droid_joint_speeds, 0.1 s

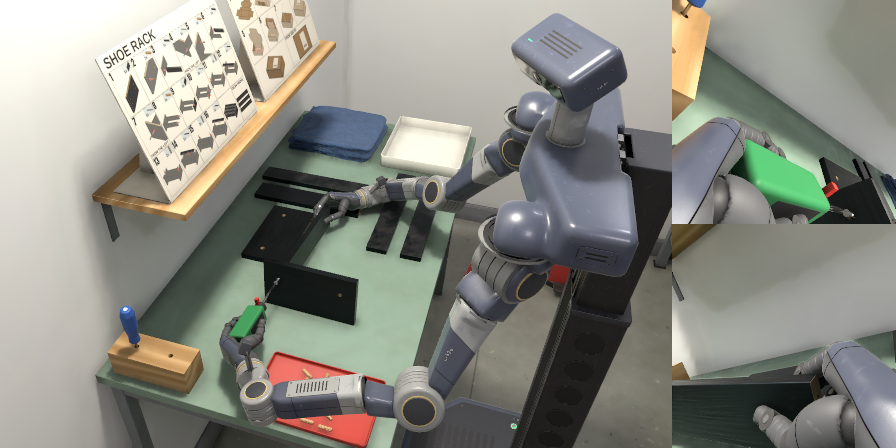R joints 29 43 33 17 65 -84 -64, 586 -273 36, 18 92 -35, 92 -4 38, 3, tips 32 42 120, 19 62 125, 7 58 126, -12 51 120, -28 56 110. L joints 45 36 -41 47 106 -66 -4, 590 206 102, 0 -99 -11, -98 -2 18, 35, tips 15 -23 124, 20 -73 125, 4 -73 125, -13 -66 121, -28 -69 109. Torso joints 609. Base. Camera 130 1003 1093, 24 -75 -62, -95 -31 0

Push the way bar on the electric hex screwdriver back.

[-0.07, -0.09, 0.01, 0.22, 0.01, -0.05, 0.13, 1.00, 0.000, 0.000, 0.000, 0.000, 0.000, 0.000, 0.000, 0.000, 0.000, 0.000, 0.000, 0.000, 0.000, 0.000, 0.000, 0.00, 0.00, 0.00, 0.00, 0.00, 0.00, 0.00, 0.79, 0.000, 0.000, 0.000, 0.000, 0.000, 0.000, 0.000, 0.000, 0.000, 0.000, 0.000, 0.000, 0.000, 0.000, 0.000, 0.000, 0.000, 0.000, 0.00]
